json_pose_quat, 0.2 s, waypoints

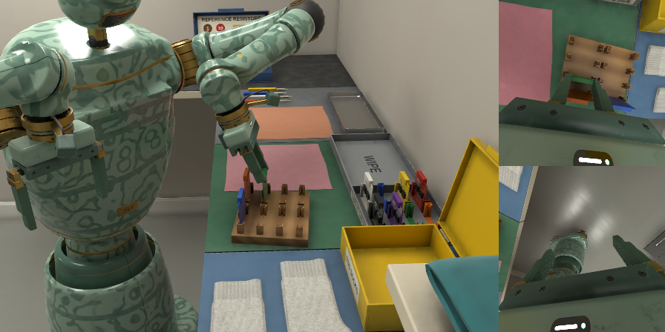R 417 -257 185, 0 0 -100, -2 -100 0, 110. L 455 150 93, 32 23 -92, 58 -82 0, 39. Base. Camera 1088 -557 595, -61 65 -46, 74 68 -2
{"right": {"position": [0.417, -0.257, 0.185], "rotation": [0.002, -1.000, 0.009, 0.000], "gripper": 0.110}, "left": {"position": [0.455, 0.150, 0.093], "rotation": [0.062, -0.933, -0.297, -0.191], "gripper": 0.039}, "base": [0.000, 0.000, 0.000]}

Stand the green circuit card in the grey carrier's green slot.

{"left": {"position": [0.456, 0.150, 0.094], "rotation": [0.061, -0.933, -0.298, -0.191], "gripper": 0.031}}
